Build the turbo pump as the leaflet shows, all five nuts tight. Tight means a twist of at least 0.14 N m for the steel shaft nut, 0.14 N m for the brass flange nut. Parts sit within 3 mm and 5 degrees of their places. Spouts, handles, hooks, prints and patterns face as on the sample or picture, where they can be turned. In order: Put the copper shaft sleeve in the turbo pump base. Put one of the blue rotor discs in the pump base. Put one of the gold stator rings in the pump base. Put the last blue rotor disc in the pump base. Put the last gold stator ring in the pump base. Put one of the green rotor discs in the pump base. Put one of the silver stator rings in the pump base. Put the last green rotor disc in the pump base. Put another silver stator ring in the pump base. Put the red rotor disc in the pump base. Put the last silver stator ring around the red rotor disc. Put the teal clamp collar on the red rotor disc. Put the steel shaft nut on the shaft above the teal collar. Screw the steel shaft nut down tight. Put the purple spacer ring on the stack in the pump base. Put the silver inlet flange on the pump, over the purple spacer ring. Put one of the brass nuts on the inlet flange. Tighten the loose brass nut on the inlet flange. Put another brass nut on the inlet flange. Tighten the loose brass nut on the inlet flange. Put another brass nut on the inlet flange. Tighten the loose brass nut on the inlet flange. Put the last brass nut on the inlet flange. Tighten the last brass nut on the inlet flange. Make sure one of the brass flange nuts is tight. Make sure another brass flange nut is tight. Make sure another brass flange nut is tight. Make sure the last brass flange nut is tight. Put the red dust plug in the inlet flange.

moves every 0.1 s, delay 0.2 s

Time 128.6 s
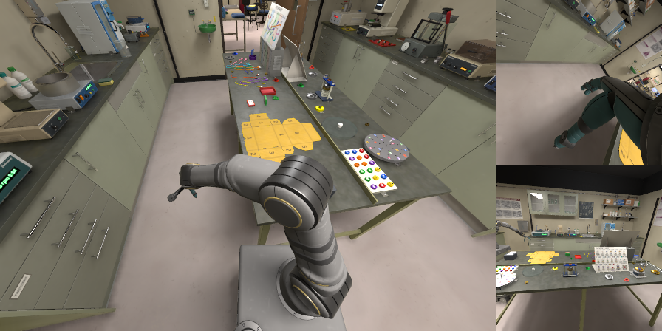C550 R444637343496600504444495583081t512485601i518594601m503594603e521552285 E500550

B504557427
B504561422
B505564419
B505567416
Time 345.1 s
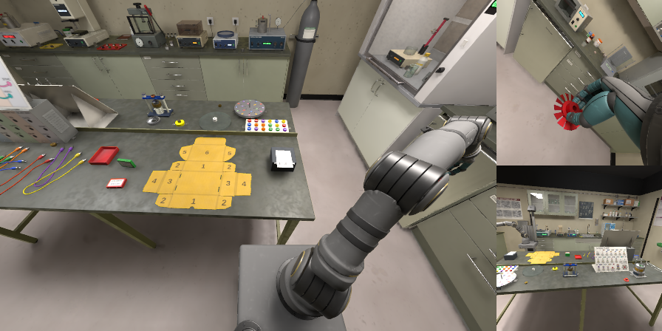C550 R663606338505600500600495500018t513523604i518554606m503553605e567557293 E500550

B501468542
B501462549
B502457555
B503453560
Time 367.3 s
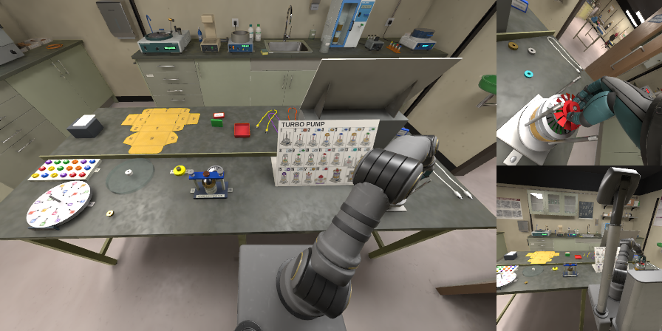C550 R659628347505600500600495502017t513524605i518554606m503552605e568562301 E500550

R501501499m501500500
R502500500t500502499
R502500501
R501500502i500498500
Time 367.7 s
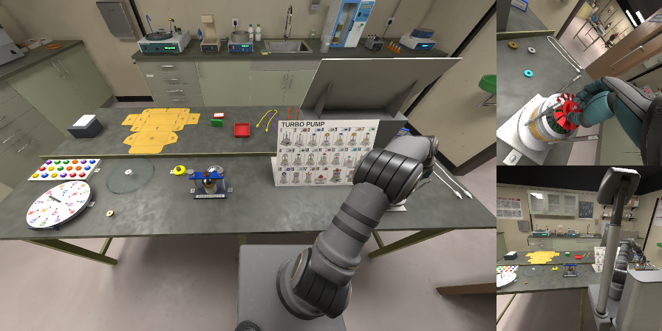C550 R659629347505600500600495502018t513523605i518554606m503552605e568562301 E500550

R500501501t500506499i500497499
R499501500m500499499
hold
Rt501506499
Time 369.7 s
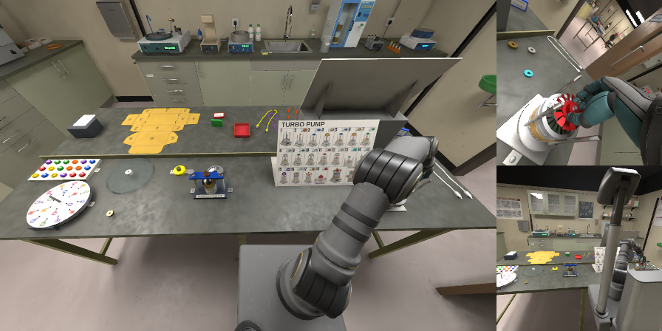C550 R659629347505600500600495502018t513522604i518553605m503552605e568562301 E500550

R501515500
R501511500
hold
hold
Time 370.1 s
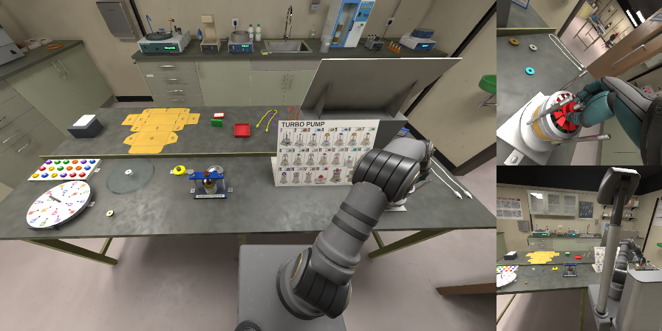C550 R659633347505600500600495503017t513523605i518553605m504552605e568563302 E500550

hold
Rt500505499
Rt500502500i500499500
Rt500499500i500501500m500501500
Rt500498500i500502500m500502500
Rt500498500i500502500m500503500
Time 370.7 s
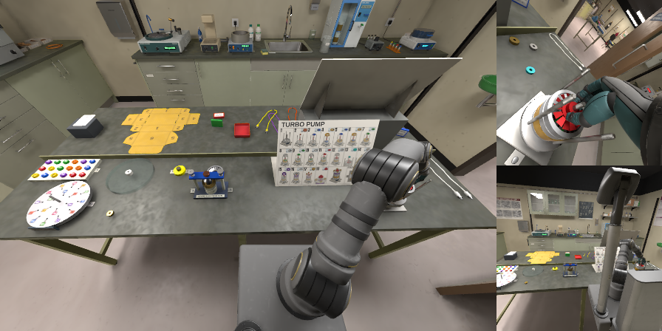C550 R659634347505600500600495503018t513522605i518554605m504552605e568564302 E500550

Rt500497500i500503500m500503500
Rt500494500i500506500m500507500
Rt499488499i500511500m500512500
Rt499482499i500515500m500516500
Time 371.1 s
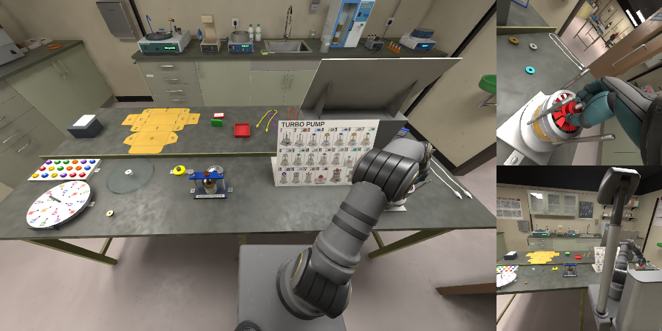C550 R659634347505600500600495502022t514520605i518556605m504554605e568564302 E500550

Rt499476498i500517500m500518500
Rt500473497i500518500m500518500
Rt500482497i499515499m500518500
Rt500488496i500517495m500518497
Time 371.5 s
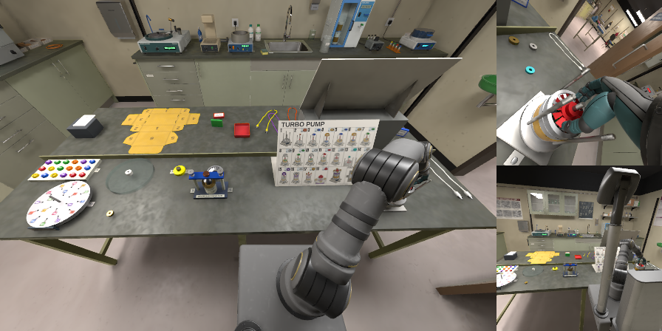C550 R659634347505600500600495502056t513503604i518571606m504571605e568564302 E500550

Ri500514495m500514496
hold
Ri500504498
hold
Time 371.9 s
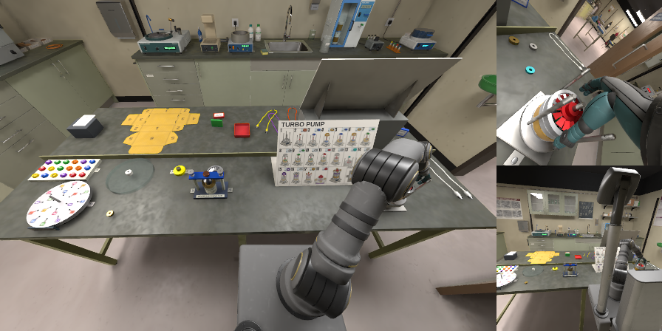C550 R659634347505600500600495502081t513483600i518592602m504593603e568564302 E500550

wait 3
R499498500
R499486500
R500471500
R500451501
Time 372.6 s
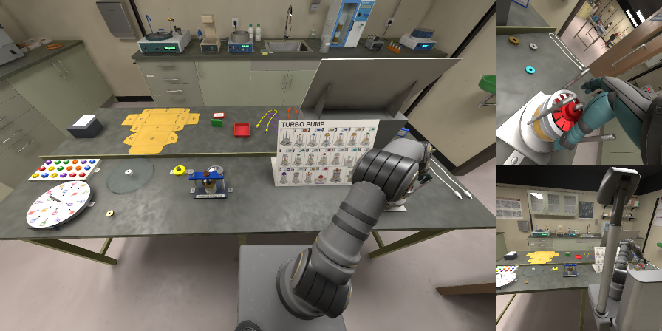C550 R659634347505600500600495502081t512482599i518596600m504596602e568564302 E500550

R498439501500498500500
R487436504500489500500
R474441508500477500500
R460452512499464500500
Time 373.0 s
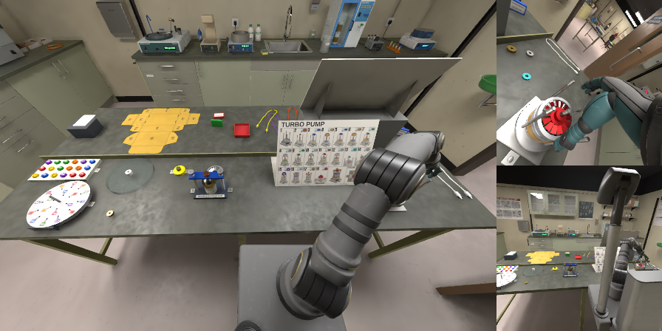C550 R659622347505600500600495503081t512482599i518596600m504596602e567561299 E500550

R451462514499456500500
R445469516499452501500
R443471517500450501500
R443472519500450501500
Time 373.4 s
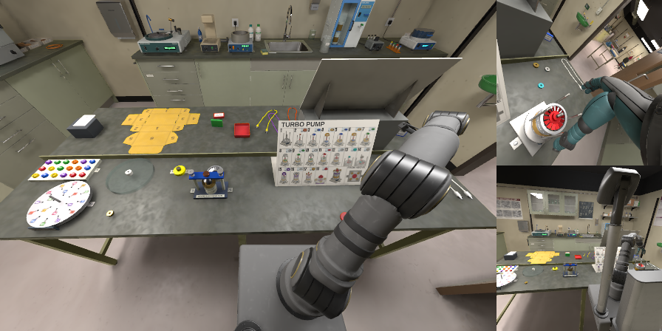C550 R648604350505600502593495535081t512482599i518596600m504596602e562552288 E500550

R443474521500449501500
R443479526500449501500
R442486530500450501500
R440494533501453501500
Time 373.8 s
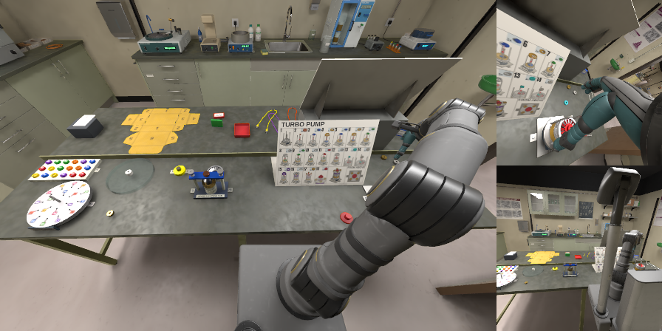C550 R629595356503600503560496580081t512482599i518596600m504596602e557548279 E500550

R438503532500457501500
R435512526500463501500
R433519520500469501500
R432523513500473501500
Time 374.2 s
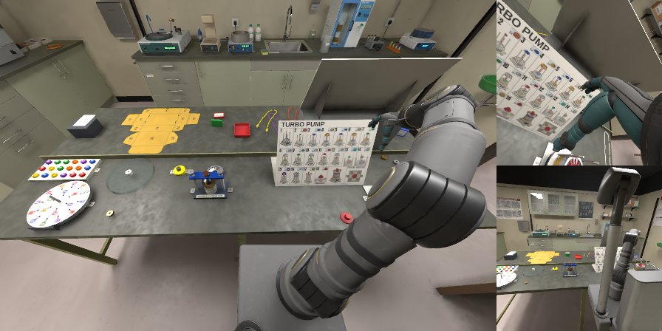C550 R610592366502600504510496599081t512482599i518596600m504596602e557548279 E500550

R432525510500476501500
R433526508499477501500
R433527507499478500500
R433527507499478500500
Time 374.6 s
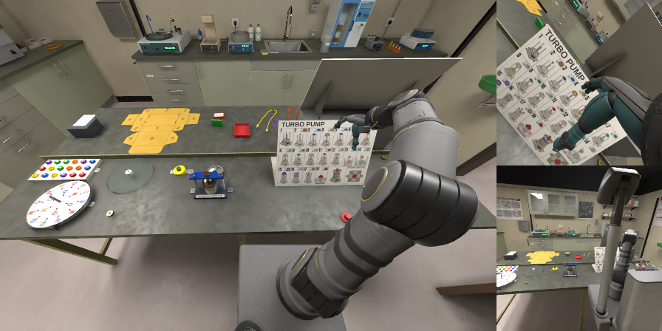C550 R588598371500600504476496597081t512482599i518596600m504596602e555547279 E500550

R433527507500478500500
R433526508500478501500
R433526507500478501500
R433527507500478500500
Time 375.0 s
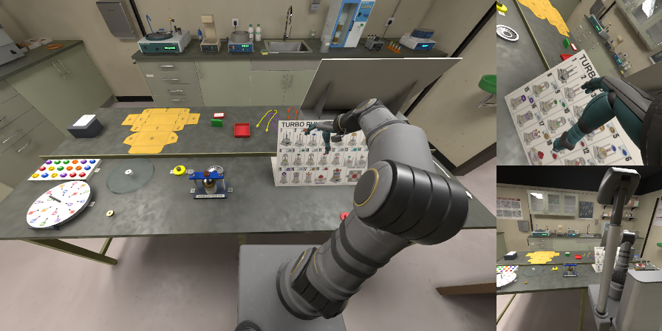C550 R565607373499600503453497588081t512482599i518596600m504596602e552547279 E500550

R433527507500478500500
R433527507500478500500
R433526507500478500500
R433526507500478500500
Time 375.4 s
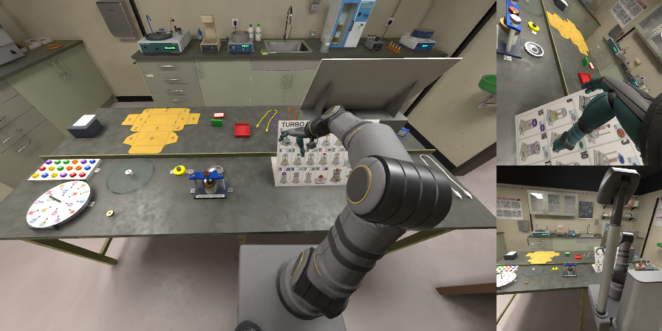C550 R543616376498600503432497573081t512482599i518596600m504596602e551548284 E500550

R433526507500478500500
R433526507500478500500e500520536
R433526507500478500500e497523539
R433526507500478500500e492526540
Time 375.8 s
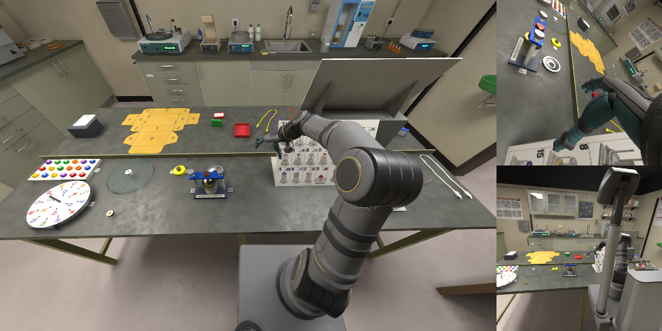C550 R520625378498600502416497554081t512482599i518596600m504596602e551551293 E500550

R433526507500478501500e484529541
R433527507500478501500
R433527507500478500500
R433526507500478500500
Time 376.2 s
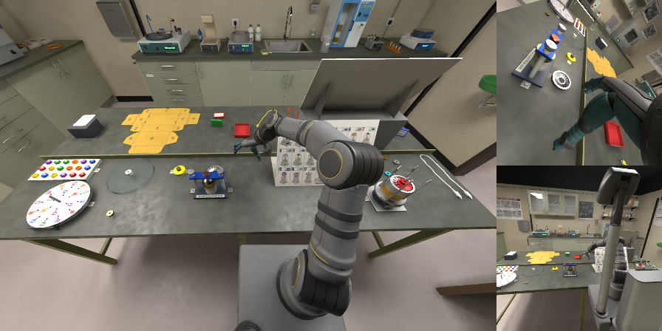C550 R498634380498600501405498531081t512482599i518596600m504596602e549560306 E500550

R434526507501478500500
R439527506501480500500
R447526505501483500500
R465519504501489500500
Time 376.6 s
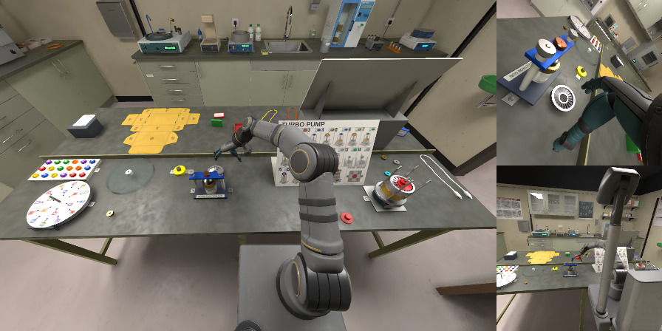C550 R476643382498600500400498505081t512482599i518596600m504596602e538573318 E500550

hold
R496502501
R501499500500500501500
hold
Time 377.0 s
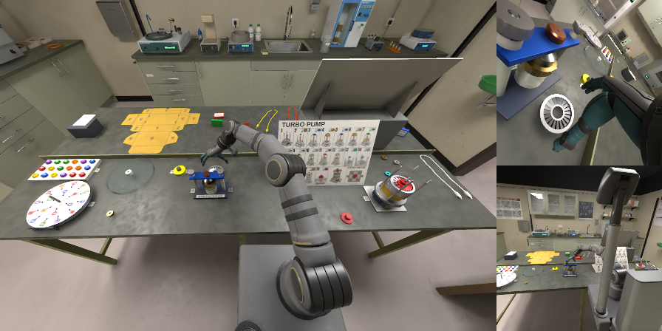C550 R462650384498600500401498490081t512482599i518596600m504596602e527587323 E500550

hold
hold
hold
hold
R502499500
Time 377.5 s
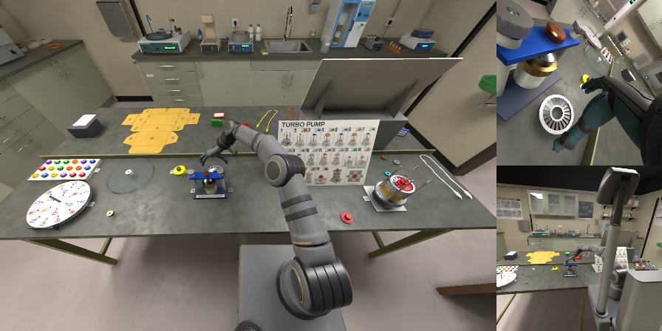C550 R462650384498600500401498490081t512482599i518596600m504596602e527588324 E500550

hold
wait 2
R499509500500499500500
R498517500
R497518500
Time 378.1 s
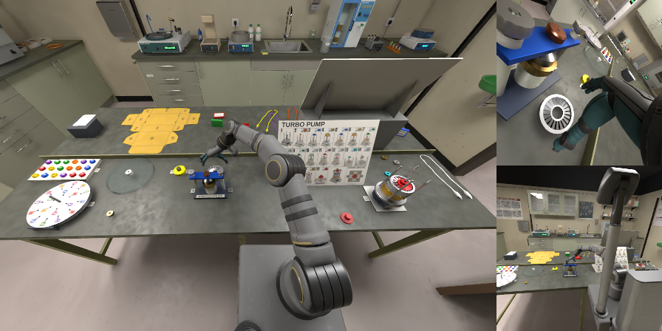C550 R462650384497600500401498490081t512482599i518596600m504596602e528587324 E500550

hold
hold
hold
hold
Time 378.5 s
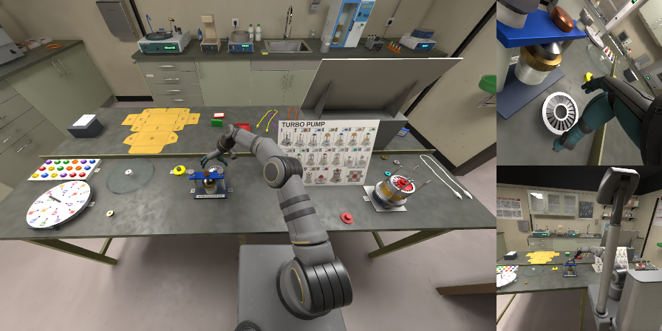C550 R461655384498600500401498489081t512482599i518596600m504596602e527590324 E500550

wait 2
R498507498500499500500
R496516496500498500500
R496524495
R498527497
R500523499
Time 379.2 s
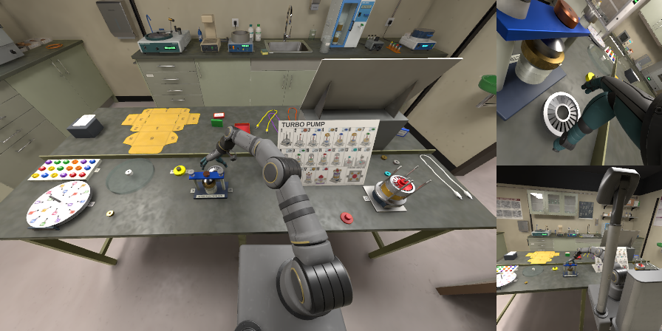C550 R460658383498600500401498487081t512482599i518596600m504596602e526592325 E500550

R501518500
R501510500
hold
hold
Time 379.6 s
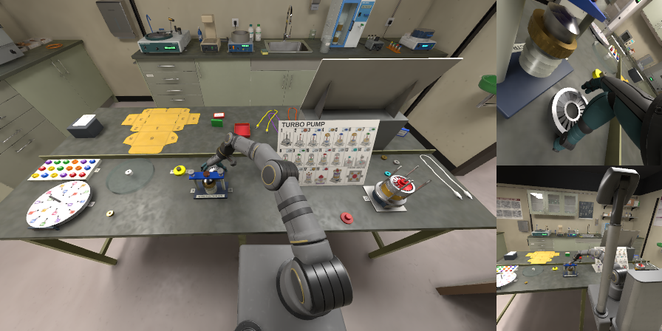C550 R459666383498600500401498487081t512482599i518596600m504596602e525596325 E500550

hold
Rt500503502i500497502m500497502
Rt500509504i500491504m500492503
Rt500514505i500487505m500488504
Rt500513503i500488503m500488502
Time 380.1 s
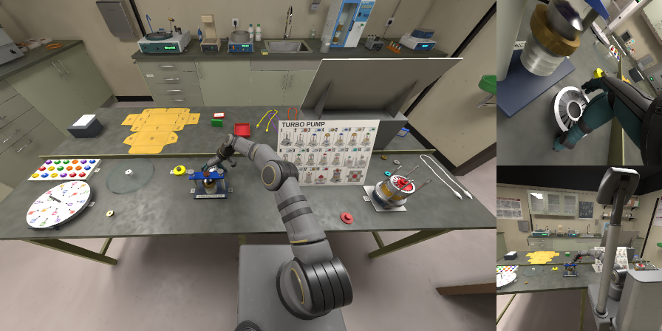C550 R460666383498600500401498487081t512483600i518595601m504595602e525596326 E500550

Rt500502501i500501500m500501500
Rt500507502i499498501m500502500
Rt500516503i499493502m500499500
Rt501520503i499488503m500495501
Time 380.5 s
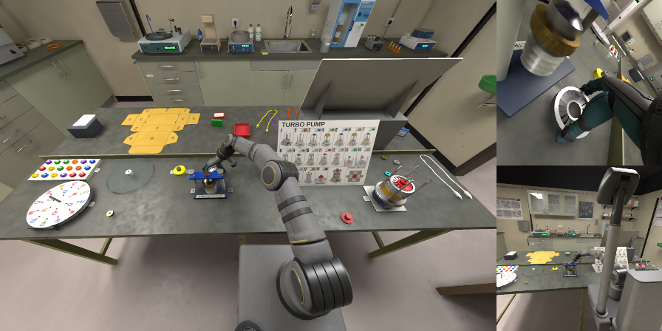C550 R460666383498600500401498487081t512491603i518588604m504587605e525596326 E500550

Ri500487503
Rt501520503i499482504m500490501
hold
hold
R501501500
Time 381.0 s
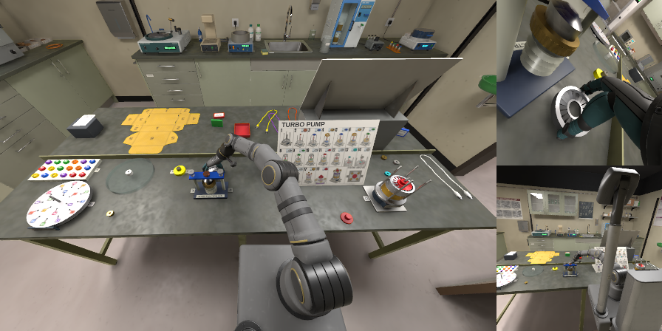C550 R459666383498600500401498487081t512494605i518588605m504588605e525596326 E500550

Ri500485503m500493500
hold
R501493500
R501479500500500499500
R501460500
R501442500
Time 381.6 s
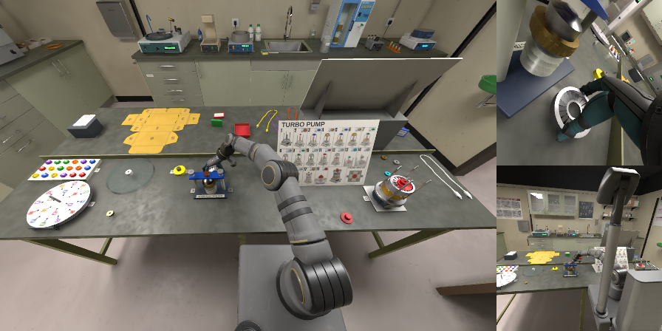C550 R459666383498600500401498487081t512493604i518586605m503586605e525596326 E500550

R500430500
R501425500
R501424499500502500500
R503425499500506500500
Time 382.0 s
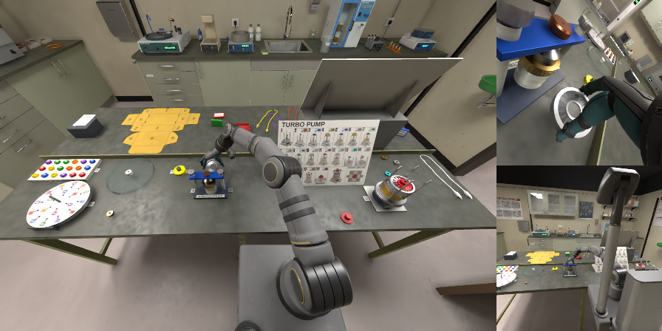C550 R460650383499600500401499487081t513493604i518586605m503586605e526588323 E500550

R507434497500516500500
R512451496500530500500
R518472493500542500500
R521487493500549500500
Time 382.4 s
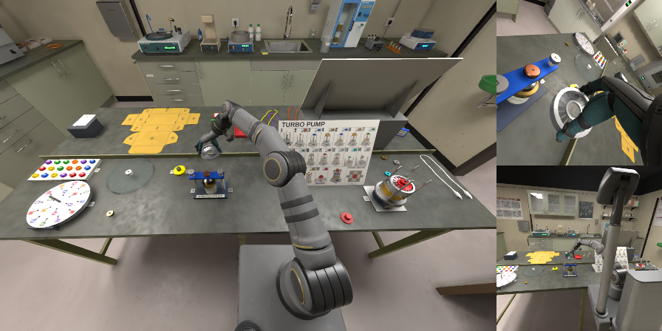C550 R460626382499600500400499493081t513493604i518586605m503586605e526579319 E500550

R525492491500551500500
R530491490500552500500
R535486488500552500500
R538481487500552501500
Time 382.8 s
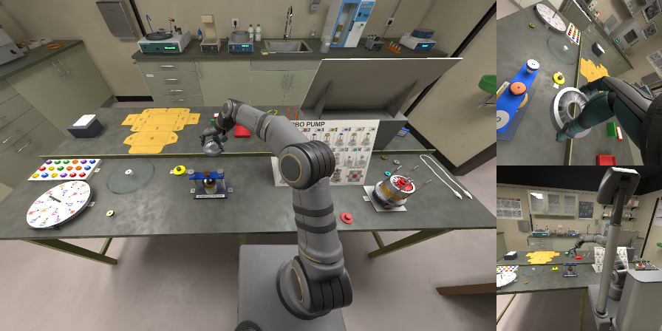C550 R466619380499600501410499543081t513493604i518586605m503586605e532560306 E500550

R540478486500551501500
R541476486500551500500
R539478487500547500500
R533480490500540499500
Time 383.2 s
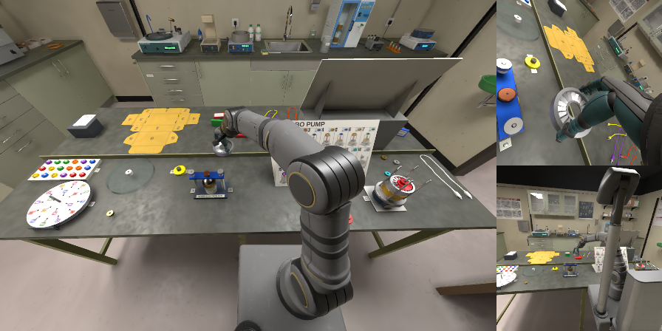C550 R477614376499600501449499586081t513493604i518586605m503586605e531550288 E500550

R524486493500528499500
R514492497500516499500
hold
Rt500522503i498486503m501493501
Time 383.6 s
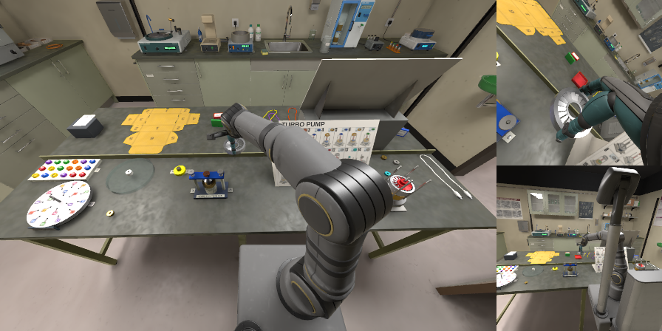C550 R489608372499600501494499600081t513493604i518586605m503586605e532547279 E500550

hold
hold
hold
hold
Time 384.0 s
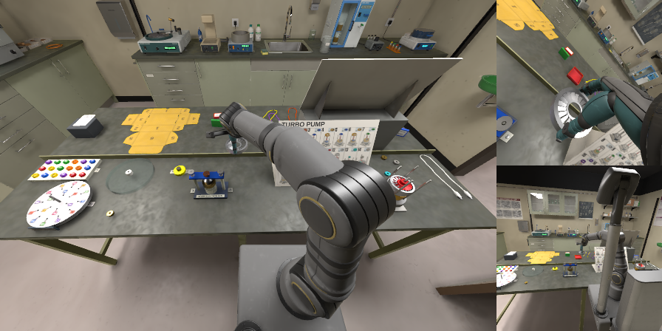C550 R490607372500600502500498600081t512493604i518587605m503586606e532546279 E500550

R500500500
hold
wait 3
B500498500
B499494500
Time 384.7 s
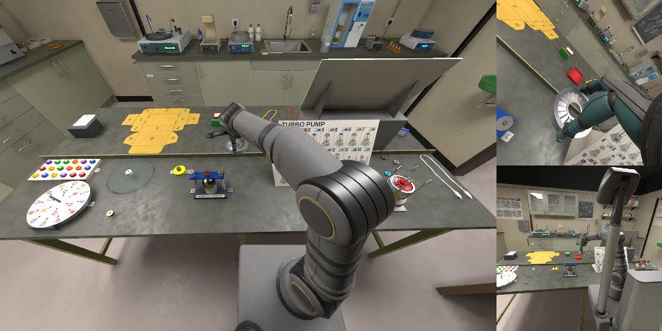C550 R490607372500600502500498600081t512493604i518587605m503586606e532546279 E500550

B498487500
B497480501
B496473501
B495466501
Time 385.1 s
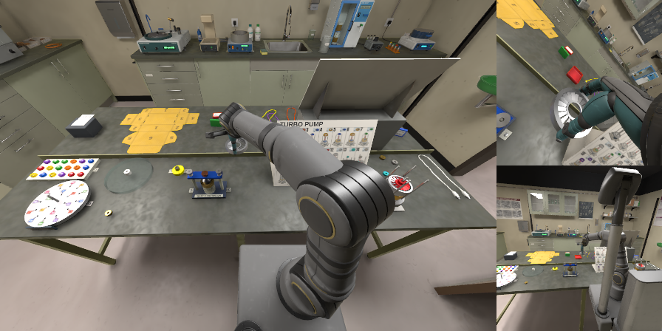C550 R490607372500600502500498600081t512493604i518587605m503586606e532546279 E500550

B494459501
Rt499521503 B494453502
B493448502
B492443502
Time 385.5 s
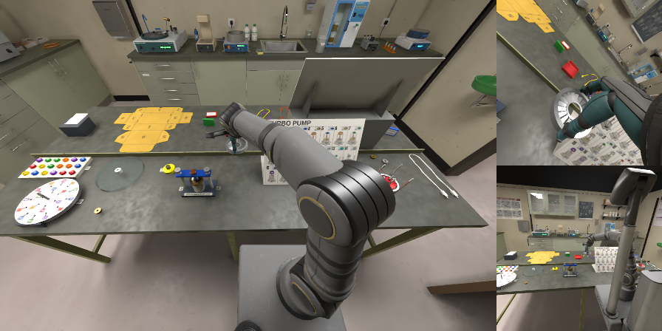C550 R490607372500600502500498600081t512493604i518587605m503586606e530546279 E500550

B491438502
B491434503
B491431503
B490428503
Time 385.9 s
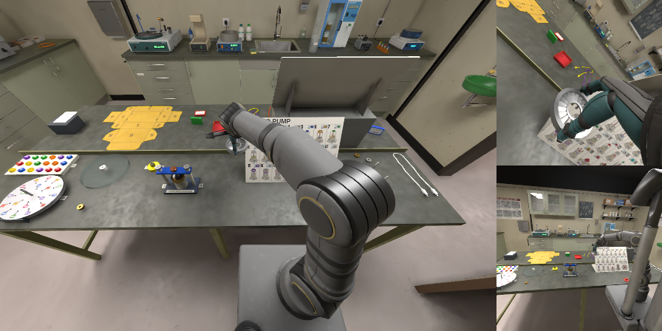C550 R490607372500600502500498600081t511493604i518587605m503586606e529546279 E500550

B489425503
B489423503
B489422503
B489422503
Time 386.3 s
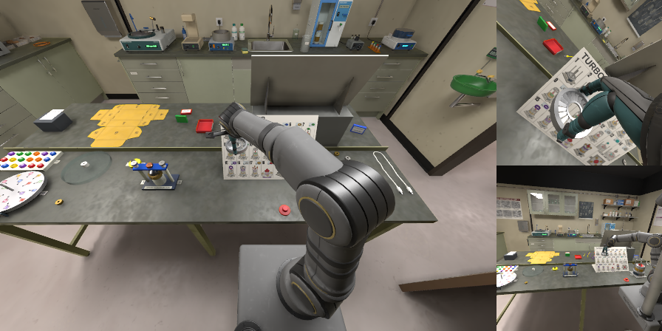C550 R490607372500600502500498600081t511493604i518587605m503586606e528546279 E500550

B489422503
B490423503
B490424502
Rt501521503 B490427502
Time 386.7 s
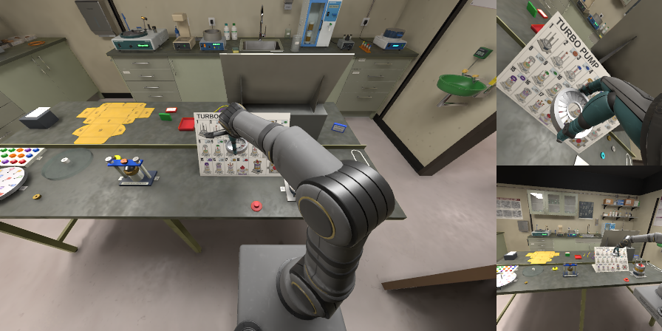C550 R490607372500600502500498600081t511493604i518587605m503586606e528546279 E500550

B490430502
B491434503
B491438503
B492442502
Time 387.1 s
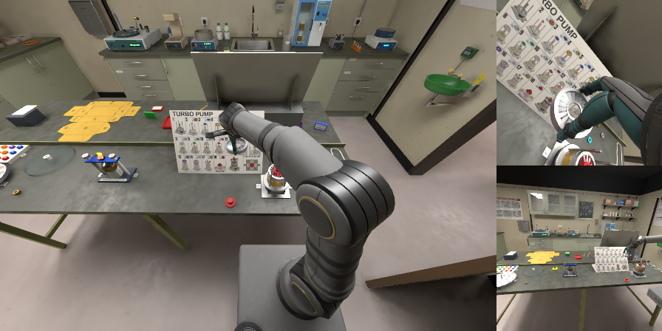C550 R490607372500600502500498600081t512493604i518586605m503586606e528546279 E500550

B493447502
B494453502
B494460502
B495466501
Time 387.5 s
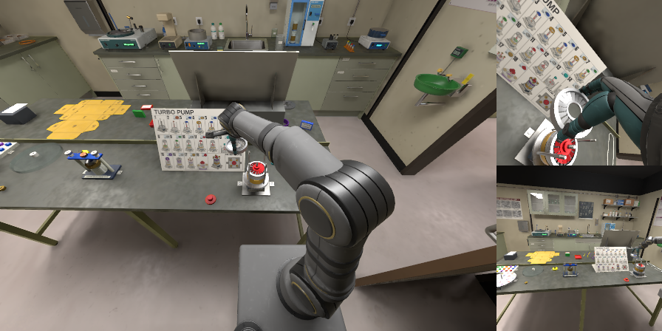C550 R490607372500600502500498600081t512493604i518586605m503586606e529546279 E500550

B496472501
B497479501
Rt502521503 B498486500
hold
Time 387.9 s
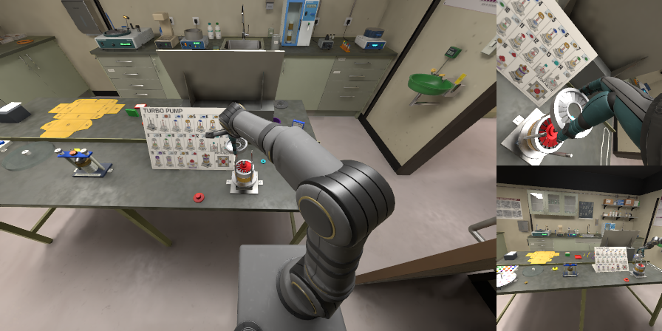C550 R490607372500600502500498600081t512493604i518586605m503586606e530546279 E500550

hold
hold
hold
hold
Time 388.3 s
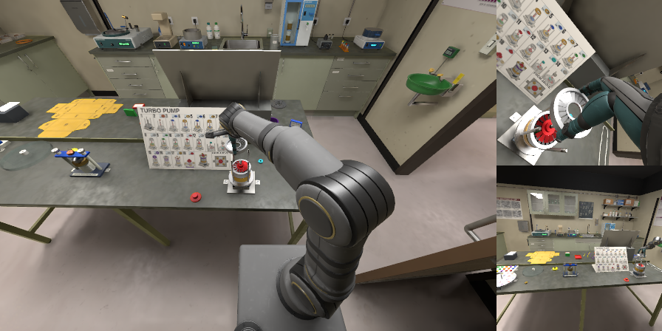C550 R490607372500600502500498600081t513493604i518586605m503586606e532546279 E500550

R505506498500501500500
R508513495500502500500
R511518493
R510518493500502500500
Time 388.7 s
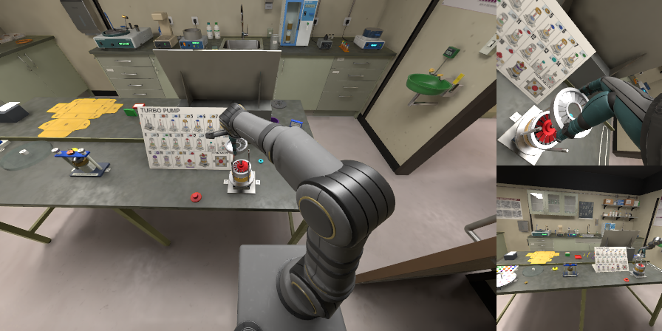C550 R490608372500600502500498600081t513493604i518586605m503586606e532546279 E500550

R507512496
R504506498
R502501500500501500500
hold
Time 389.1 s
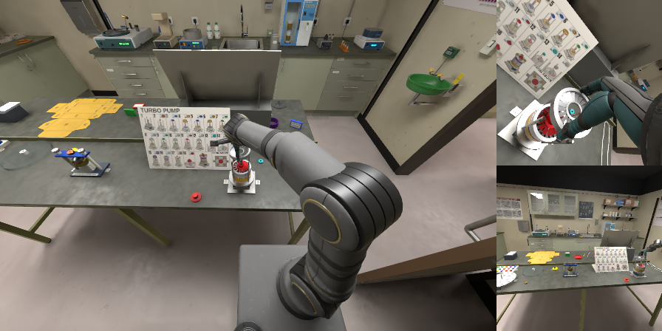C550 R493614370500600502502498600081t513493604i518586605m503586606e533546277 E500550

hold
Rt500521503
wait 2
R501504501
R502509501
R502513501
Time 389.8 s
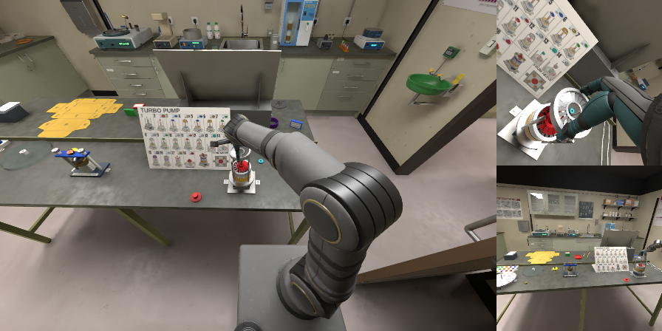C550 R493614370500600502503498600081t513493604i518586605m503586606e533546277 E500550

R502513500
R501514500
R501516500
R501521500
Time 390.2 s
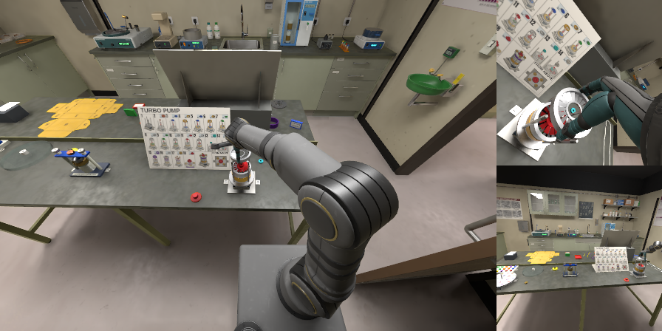C550 R493617370500600502503498600081t513493604i518586605m503586606e532546278 E500550

R501525500t499521503i499486503
R501530500
R501532500
R501528500
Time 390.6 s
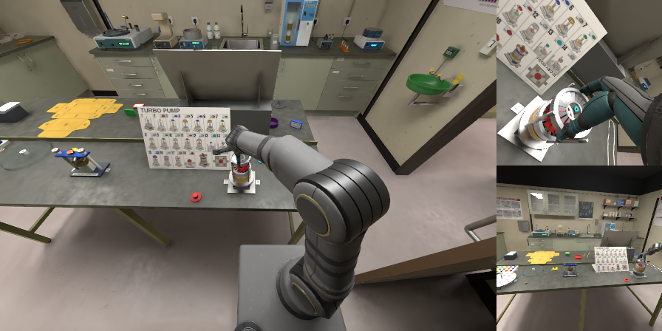C550 R493624370500600502503498600081t512493604i518586605m503586606e531547280 E500550

R501521500
R501511500
hold
hold
